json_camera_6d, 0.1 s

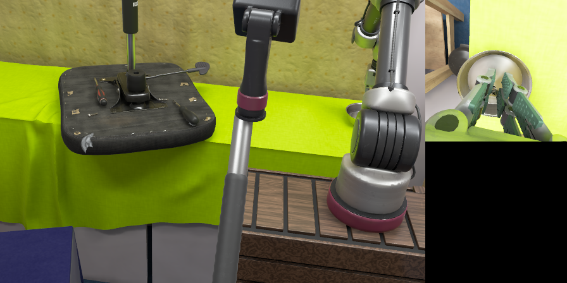R 539 -119 1674, -5 82 57, -96 -20 20, 14. Camera 830, 6 -85 -53
{"arm": {"position": [0.539, -0.119, 1.674], "rotation": [-0.281, 0.537, -0.796, -0.959, -0.199, 0.204], "gripper": 0.014}}

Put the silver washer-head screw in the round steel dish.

{"arm": {"position": [0.539, -0.117, 1.679], "rotation": [-0.281, 0.538, -0.795, -0.959, -0.199, 0.204], "gripper": 0.000}}
